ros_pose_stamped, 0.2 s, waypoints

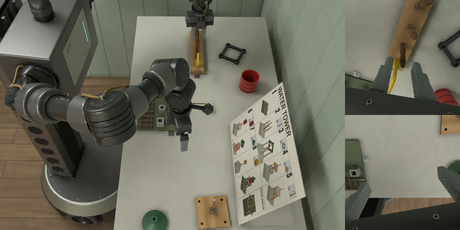R 509 -209 993, 0 0 -100, 35 -94 0, 110. L 517 336 916, 0 0 -100, 97 26 0, 31. Base. Camera 582 -835 1989, -9 57 -82, 99 14 0
right_pose: {position: {x: 0.5093, y: -0.2094, z: 0.9928}, orientation: {x: 0.984, y: 0.177, z: 0.000, w: 0.001}}
right_gripper: {position: 0.1100}
left_pose: {position: {x: 0.5169, y: 0.3361, z: 0.9164}, orientation: {x: -0.609, y: -0.793, z: 0.001, w: 0.001}}
left_gripper: {position: 0.0308}
base: {forward: 0.0000, left: 0.0000, turn_left: 0.000}

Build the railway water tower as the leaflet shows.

right_pose: {position: {x: 0.5098, y: -0.2096, z: 0.9925}, orientation: {x: 0.984, y: 0.177, z: -0.001, w: 0.001}}
left_pose: {position: {x: 0.5185, y: 0.3333, z: 0.8772}, orientation: {x: -0.609, y: -0.793, z: 0.001, w: 0.000}}
